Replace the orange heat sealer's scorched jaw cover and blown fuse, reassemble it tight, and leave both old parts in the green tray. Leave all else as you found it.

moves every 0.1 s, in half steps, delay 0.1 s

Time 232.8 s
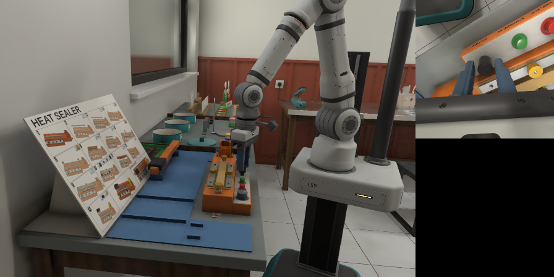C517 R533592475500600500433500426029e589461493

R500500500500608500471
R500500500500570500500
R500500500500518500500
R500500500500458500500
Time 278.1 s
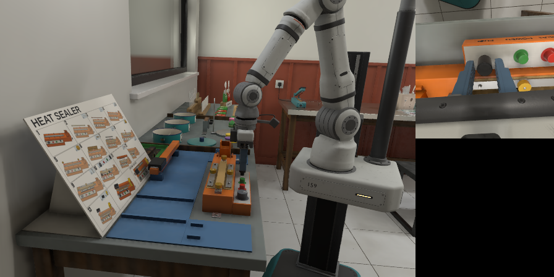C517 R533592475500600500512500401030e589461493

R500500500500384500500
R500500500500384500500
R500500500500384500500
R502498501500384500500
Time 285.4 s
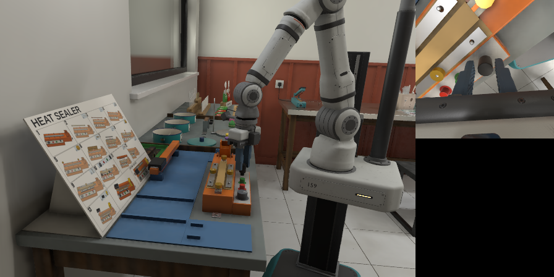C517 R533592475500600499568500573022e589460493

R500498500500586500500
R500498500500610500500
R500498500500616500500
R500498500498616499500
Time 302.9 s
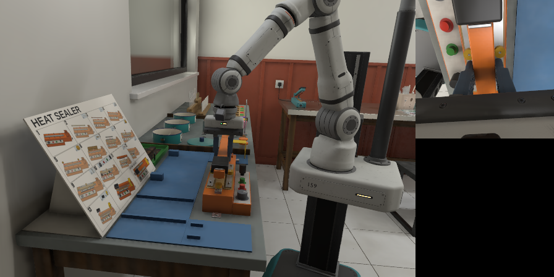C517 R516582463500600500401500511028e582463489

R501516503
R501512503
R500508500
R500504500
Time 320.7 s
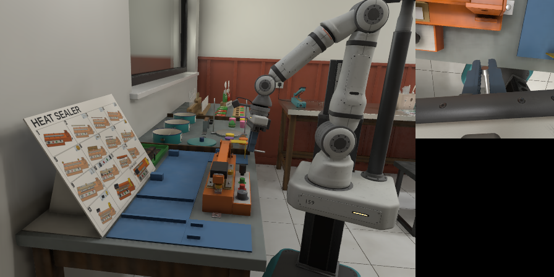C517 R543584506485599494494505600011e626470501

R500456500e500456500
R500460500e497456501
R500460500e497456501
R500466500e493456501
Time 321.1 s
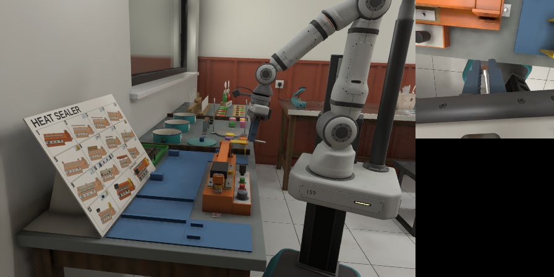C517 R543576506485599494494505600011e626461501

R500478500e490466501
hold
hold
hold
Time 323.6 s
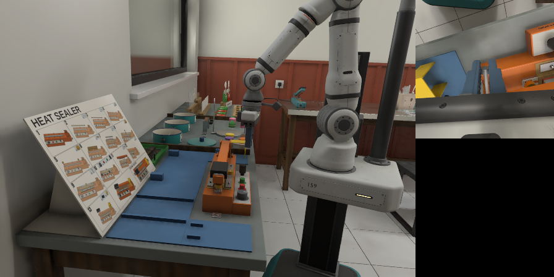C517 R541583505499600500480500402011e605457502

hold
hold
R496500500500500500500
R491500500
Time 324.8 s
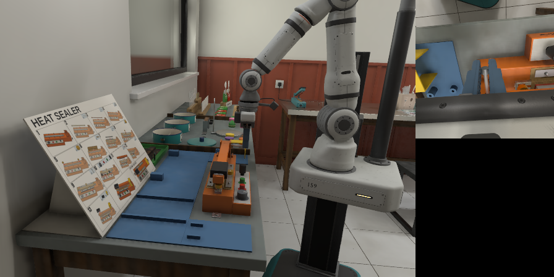C517 R538583505500600500488500401011e603457502

R483500502
R480500503
R480500503
R478498502
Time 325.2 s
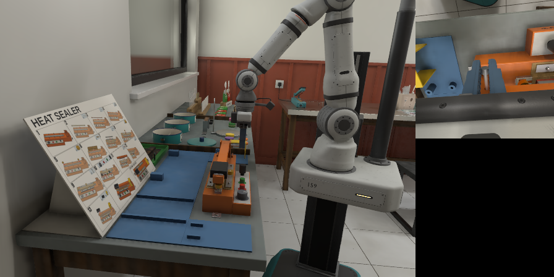C517 R535583506500600500488500401011e599458503

R478498502
R478500502
R478500502
R480500503
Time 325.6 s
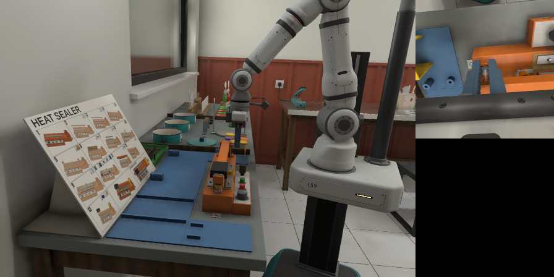C517 R530583506500600500488500401011e596459503

R487500502
R493498501
hold
hold
hold
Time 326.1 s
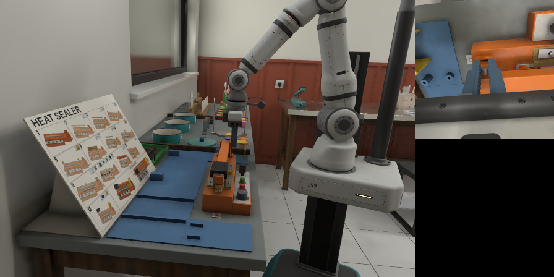C517 R528583506500600500488500401011e594459503

R499500502500500500513
hold
hold
hold
R501500498
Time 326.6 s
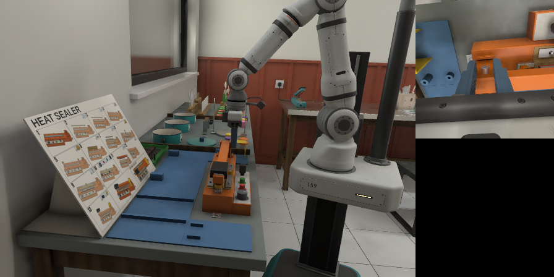C517 R528583507500600500488500401024e594459503

hold
hold
hold
R500478500
R499458502
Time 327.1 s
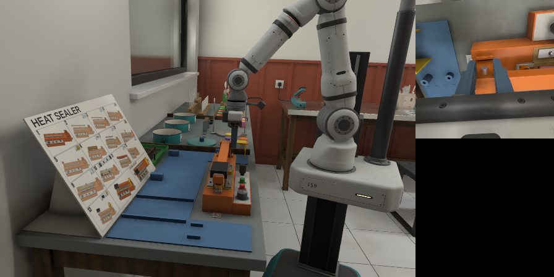C517 R528583506500600500488500401024e595459503

R501452505499508502500
R503462515500518500540
R506482533500542500540
R510500552500566500540
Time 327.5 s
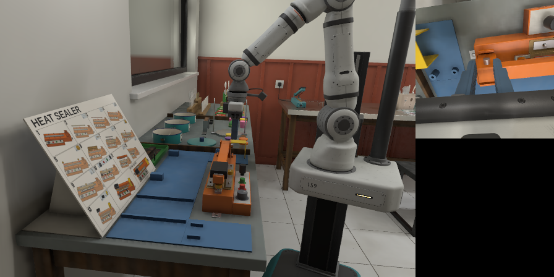C517 R529574509500600500479500402024e602457503

R515512566500586500540
R517516574500598500540
R517520579500602500540
R515526580500602500532
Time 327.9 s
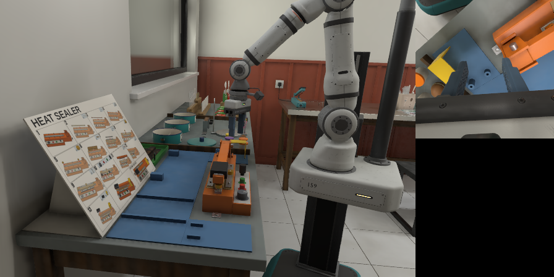C517 R532577523500600500425500434059e601458506

R515530575500598500500
R516530569500590500500
R513522554501570498500
R507516536501548498500
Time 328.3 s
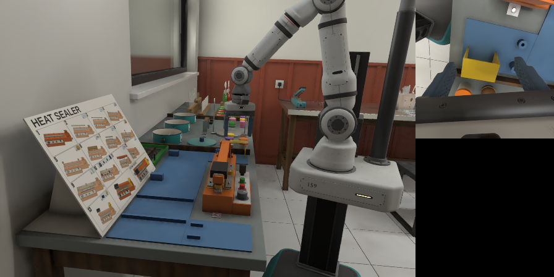C517 R535583538500600499400500496086e596459511

R504508518502524501500
hold
hold
hold
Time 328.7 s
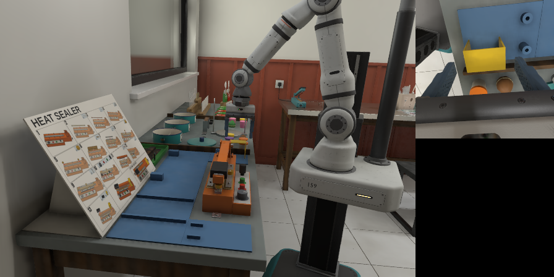C517 R536584541499600500401499512086e595459512

hold
hold
R497514501
R497530501
R500540500
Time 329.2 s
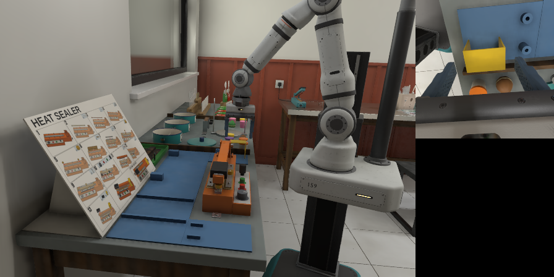C517 R536586541500600500401499511086e593460513

R500538500500498500500
R500530500
R500520500
R500510500
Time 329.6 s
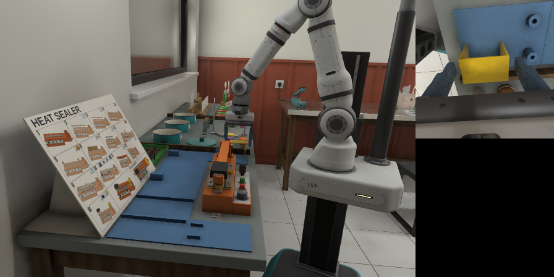C517 R536593541500600500401500510086e587462516

hold
hold
R500500500500500500460
R500500500500500500460
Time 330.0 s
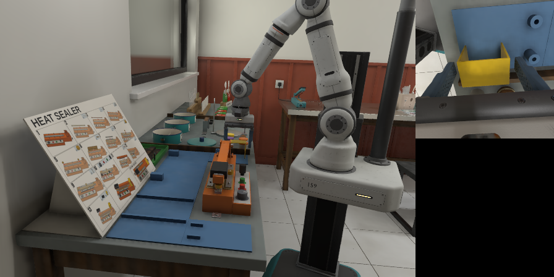C517 R536594541500600500401500511086e587462516

R500500500500500500460
R500500500500500500460
R500498500500500500460
R500500500500500500490
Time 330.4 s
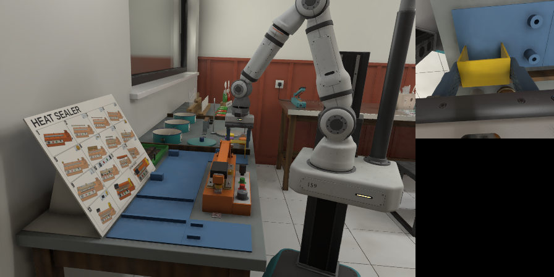C517 R536594541500600500401500510066e587462516

R500500500500500500490
R500500500500500500490
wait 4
R501474498
R500446496
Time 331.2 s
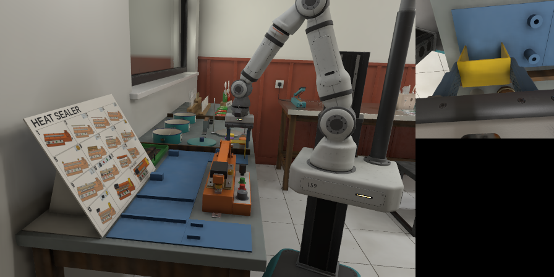C517 R536593541500600500401500510065e588461515

R496416484
R486402469
R475402447
R468414427
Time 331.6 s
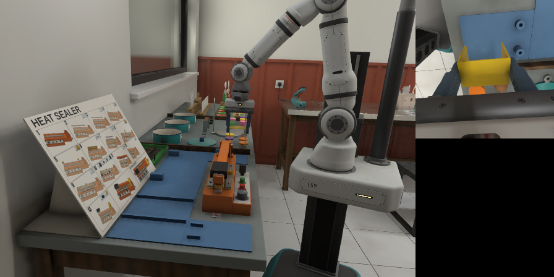C517 R533574535499600501401499511065e602458507

R463432412498502499500
R459448403
R459474406
R463500412
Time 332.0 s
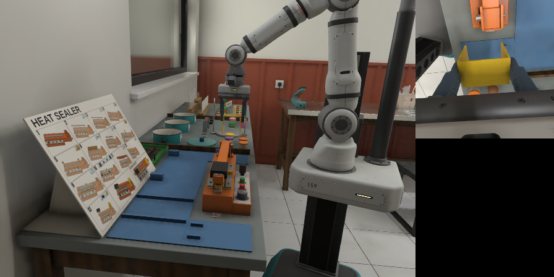C517 R525562516500600501401500511065e605457504

R473528439
R486548464
R494556487
R498552496
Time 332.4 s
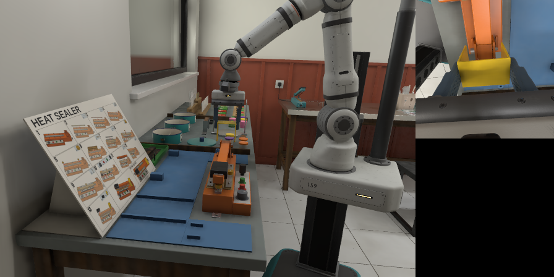C517 R521570507500600500401500511065e597458503

R500544500
R502538501
R500522500
R500508500
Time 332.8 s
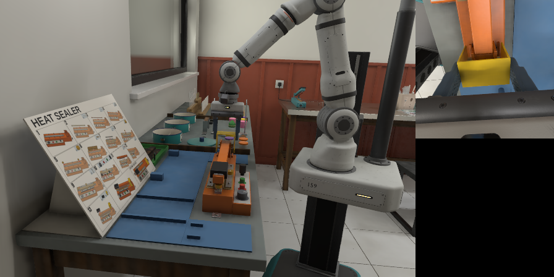C517 R521578507500600500401500511065e592459503

hold
hold
R500506500
R500512500
R500512500
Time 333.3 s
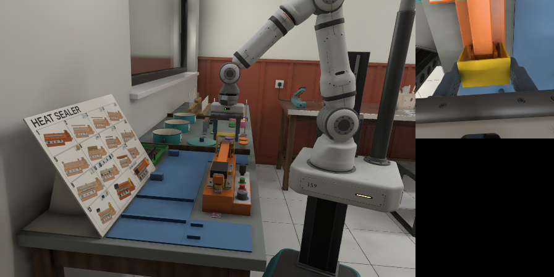C517 R521579507500600500401500511065e591460503

R500510500
hold
hold
hold
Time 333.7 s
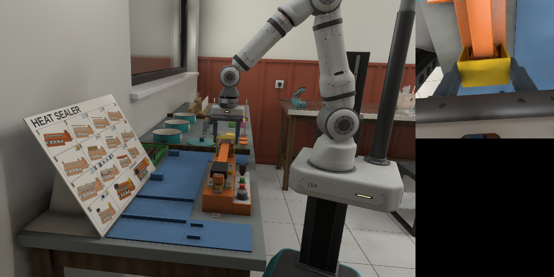C517 R521581507500600500401500511065e590460503

R500506500
R500514500
R500518500
R500520500
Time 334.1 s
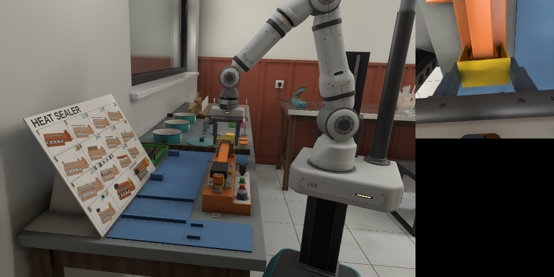C517 R521582507500600500401500511065e589460503

R500528500
R500532500
R500532500
hold
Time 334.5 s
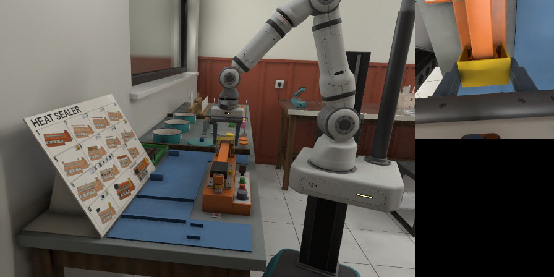C517 R521582507500600500401500511065e589460503

R500524500
R500514500
R500504500
R500498500
R500496500
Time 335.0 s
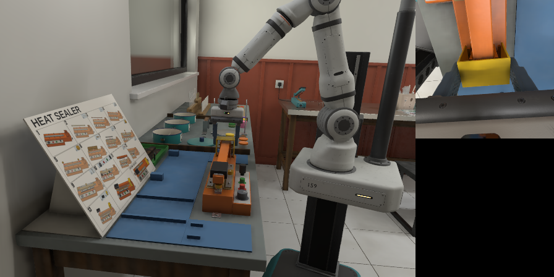C517 R521582507500600500401500511065e590460503

hold
hold
R500496500500500500521
hold
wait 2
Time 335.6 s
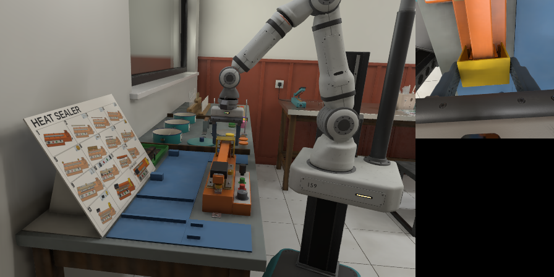C517 R521581507499600500401499511079e590460503

hold
hold
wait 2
R500482500
R500462500
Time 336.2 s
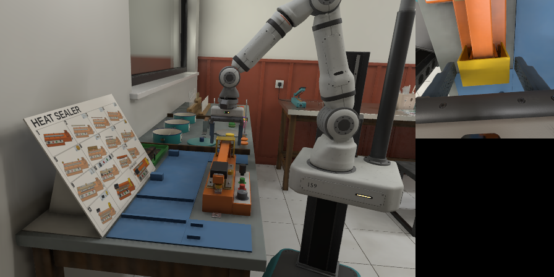C517 R521581507500600500401500511086e591460503

R499444497
R496434495
R490422490
R487418486
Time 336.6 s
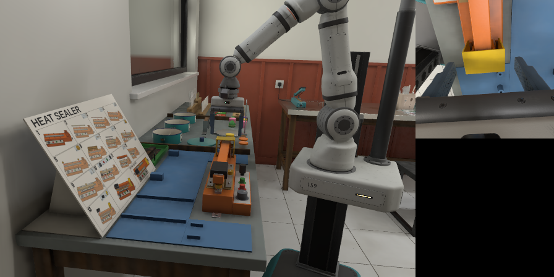C517 R520569507500600500401500511086e599458503

R489432487
R491454492
R495478497
hold
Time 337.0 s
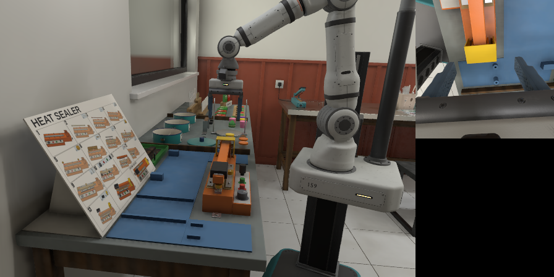C517 R518556504500600500401500511086e602457502

hold
hold
hold
hold
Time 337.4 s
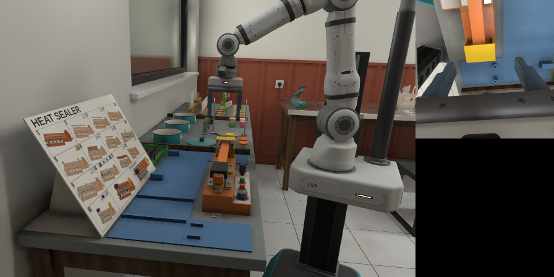C517 R518556504500600500401500511086e602457502

hold
hold
hold
hold
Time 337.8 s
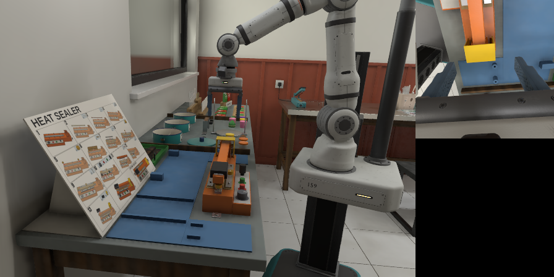C517 R518556504500600500401500511086e602457502

done
